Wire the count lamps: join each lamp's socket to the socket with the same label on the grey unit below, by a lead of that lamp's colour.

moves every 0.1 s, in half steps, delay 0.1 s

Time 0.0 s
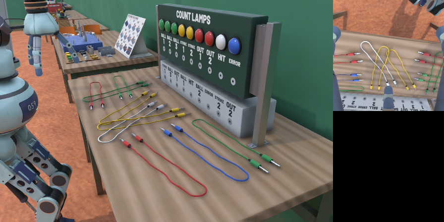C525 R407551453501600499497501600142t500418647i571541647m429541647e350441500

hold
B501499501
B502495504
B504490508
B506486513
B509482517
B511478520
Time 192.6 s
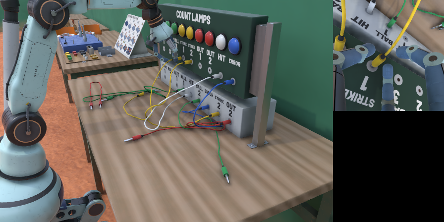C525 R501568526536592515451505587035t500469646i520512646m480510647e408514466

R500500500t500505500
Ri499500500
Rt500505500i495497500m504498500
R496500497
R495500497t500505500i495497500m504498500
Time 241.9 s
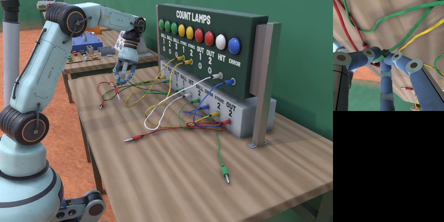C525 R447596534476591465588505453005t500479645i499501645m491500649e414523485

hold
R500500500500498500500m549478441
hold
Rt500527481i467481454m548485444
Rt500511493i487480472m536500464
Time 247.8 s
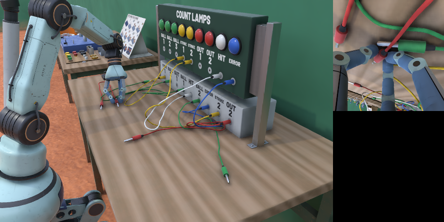C525 R443612522509590458594506532010t500474647i502502646m491504649e406517477

Rt500539474i461478449m544476445
Ri461478451m543478448
Rt500536476m543479449
Rt500535477
R500494500
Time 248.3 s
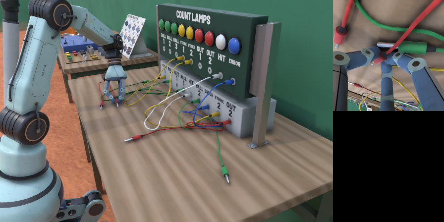C525 R442613522509590458594506532004t500478645i501500644m492501646e406517478

R502474500
R504448501500496500500t500531481i465480460m540480457
R507422504502490500500t500526486i469482469m536483466
R515410505500478500500t500525487i470483471m535484468
R525412507500458500500t500527485i469482467m537482464
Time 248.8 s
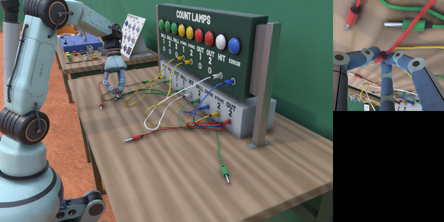C525 R444599522511591459592505538005t500477645i501500644m492501647e404515474

R535424509500442500500t500531482i466480461m540481458
R539438508500436500500t500534479i463479455m542479452
R541452511500432500500t500535477i462478452m543479449
R543462511500430500500t500534479i463479455m542479452
R543470509500428500500t500529483i467481464m539482461
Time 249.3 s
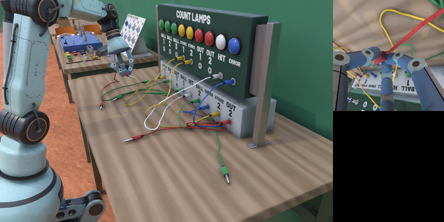C525 R454582525532591472557505582004t500478645i501501644m492501646e400512466

R539478508500426500500t500525487i470483471m535484468
R535488507500426500500t500529483i467481464m538482461
R531500507500426500500t500532480i464479458m541480455
R527512506500426500500t500535477i462478452m543479449
R527528506500426500500
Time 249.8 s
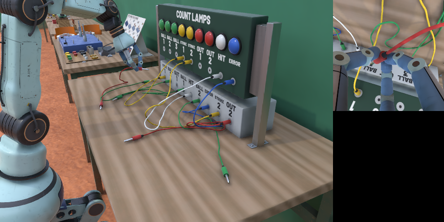C525 R465578528542591499491505599005t500478645i501501644m492501647e395509456

R533548509502436500500
R542570515502460500500
R545582518500480500500
R539580518
R530566514
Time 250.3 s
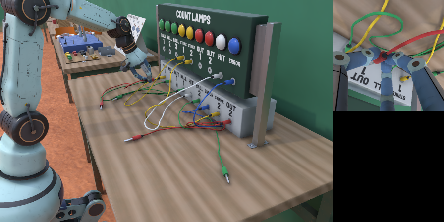C525 R475595532539591516452505588004t500478645i500501644m492501646e397510458

R522546511
R513530505t500534478i464479455m543480452
R505514503t500529483i467481464m539482461
Rt500525486i471483470m535484467
hold
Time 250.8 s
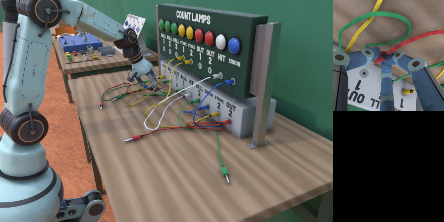C525 R480604535539591516452505588005t500478645i500501644m492501647e403512465

hold
R514502509504500493500
R531504519507502485500
R540504525508502483500
R544504526508502483500
R539504520506502489500
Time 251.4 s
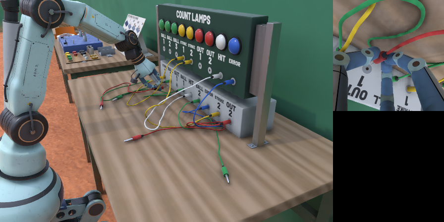C525 R486604538547586519453506588005t500478645i501501644m492501647e405513467

R533504517t500527485i469482467m537482464
R528502514t500526486i470483470m536483467
R522504511
R517500508
R513498505
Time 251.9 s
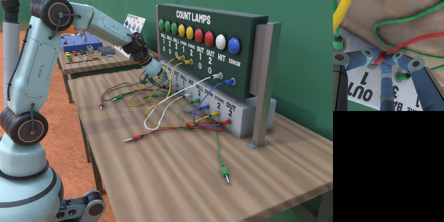C525 R494605543551583521454505589005t500478645i501501644m492501647e409516472

hold
R502500500
Rt500527485i469482467m537482464
Rt500526486i470483470m536483467
R502500500t500529483i467481464m539481461
R507500504i468481465m538482462
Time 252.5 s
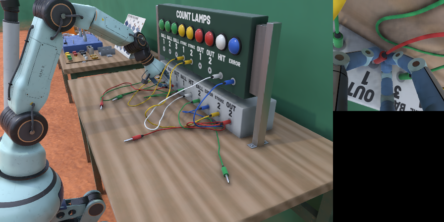C525 R496605544551583521454505589005t500478645i501501644m492501647e410517472

R512500509i467481464m539481461
R514502509t500532480i465479458m541480455
R513502507t500535477i462478452m543479449
R509500504
hold
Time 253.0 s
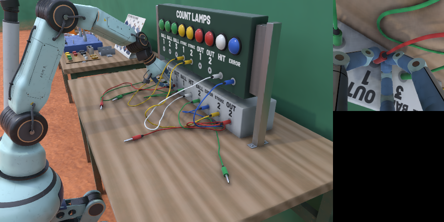C525 R498605545551583521455505589004t500478644i501501644m492501646e412518474

hold
R511500504
R517500508
Rm543479449
R513502507
hold
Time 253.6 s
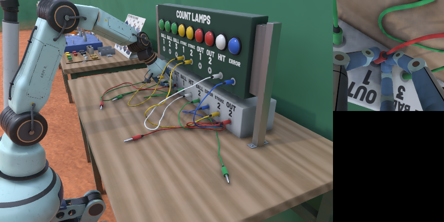C525 R499605545551584521455505589004t500478644i501501644m492501646e413519475

hold
R511500504
R517500508
hold
hold
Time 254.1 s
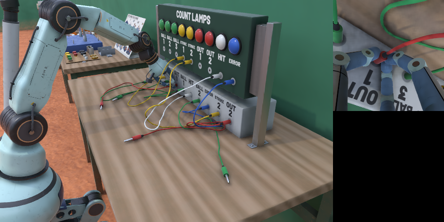C525 R501605546551584521455505589004t500478644i501501644m492501646e413519475

hold
R505500503t500527484i468481466m537482464
R502500502t500510496i487492491m515493491
R500500500t500499500i501500500m499500500
R498500500t500497500i502501500m498501500
R485490493t500496500i504502500m497502499
R468476485t500493501i518510501m490508499
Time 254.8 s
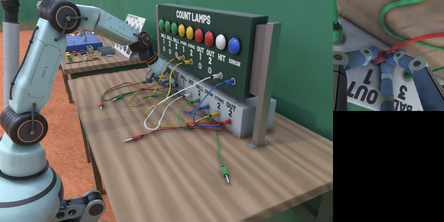C525 R500605546551583521454505589010t500475645i502502645m489502648e413519475

R444458474t500492501i521511500m490509499
R427446468t500497501i515508501m492507500
R416438462t500503501i506503501m496504500
R412438463498504502500t500507500m499502500
R417450468498520502500t500508500
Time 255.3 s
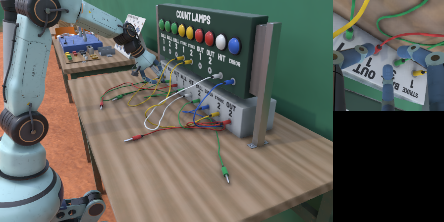C525 R484593539552583522454505589036t500469646i521512646m480511647e400511462

R423462476499540504500t500505500
R440478485499560504500
R451490492497572504500
R458498497499578504500
R462504498499578504500
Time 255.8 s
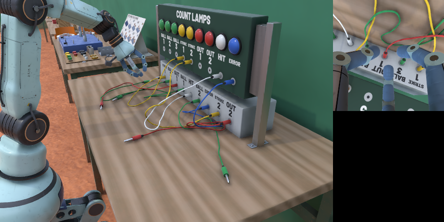C525 R465584532553584499494505600031t500476646i520512646m480512646e396510457

R465508501499576504500
R467512501501576504500
R469514502501578504500
R471514500501578504500
R473516501504578503500
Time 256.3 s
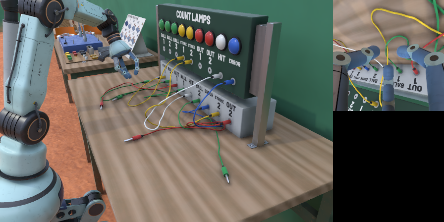C525 R455587531536587465562505578031t500477646i520512646m480512646e402514473

R473516501504576501500
R475516501504576501500
R479518502504578501500
R482520500504578501500
R482520500504576501500
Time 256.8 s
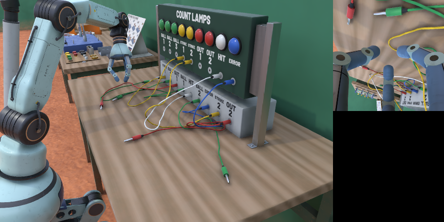C525 R447591531503589454599505516031t500477646i520512646m480512646e408520483

R486518499504578499500
R490522500504574499500
R499534504502554498500
R507546508502534498500
R512544509500516500500
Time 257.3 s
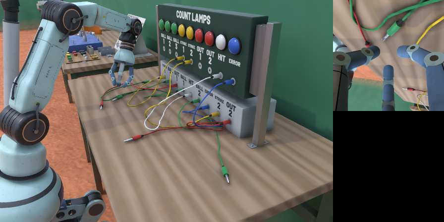C525 R443598531475590465587505452031t500477646i520512646m480512646e412522483

R513532507500504500500
R509518506
hold
hold
hold
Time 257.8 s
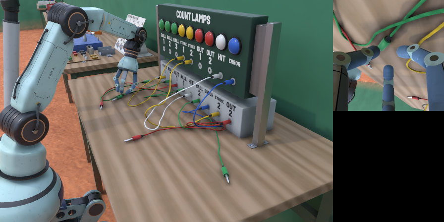C525 R446605533473590467584505446031t500477646i520512646m480512646e415524486

Rt500488500i492495500m507496500
hold
hold
hold
hold
hold
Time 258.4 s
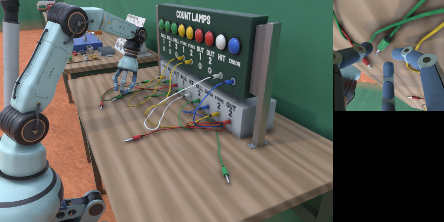C525 R446605533473590467584505446027t500465646i512507646m486508646e415524486

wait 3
R501510488500502500500
R503522476500504500500
R504526482
R500524498
R496516511
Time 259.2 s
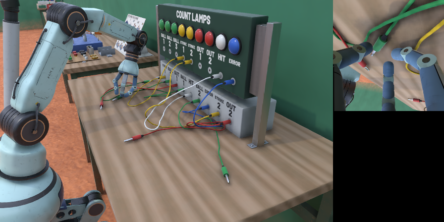C525 R446609530472590467583505444027t500465646i512507646m486508646e415524484

R492506517
R495500513i500500501
hold
R500500500i501500502
hold
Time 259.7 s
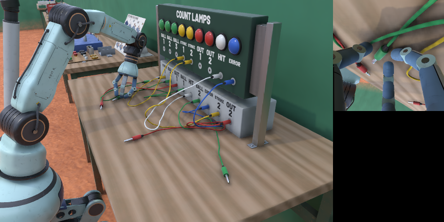C525 R445611532473590467583505445026t500465646i511506647m486508646e416525486

Rt500504500i496497500m504498500
R503502496i495497499
R505502495t500504500i495497499m504498500
R500504498t500504500i495497500m504497500
R496508501500498500500t500504500i496498500m504497500
R496508501t500504500i496498500m504497500
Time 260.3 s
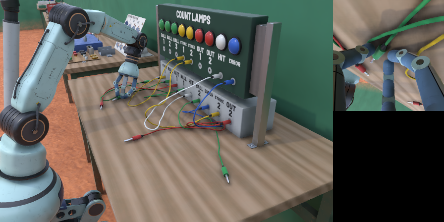C525 R446611532472590467583505444016t500469646i506503647m491506647e416525486

R498508500t500504500i496498500m506498499
R500508500t500504501m507497499
Rt500499500m508497498
Rt500499500m510496498
Rt500509497i491495494m516493491
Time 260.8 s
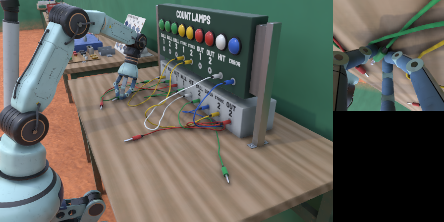C525 R445612532473590467584506445010t500473647i501500646m490504649e416525486

Rt500526489i474485477m533483473
Rt500538477i462479454m545477449
Rt500540474i459478447m546477443
hold
Rt500537476i461479450m545478446
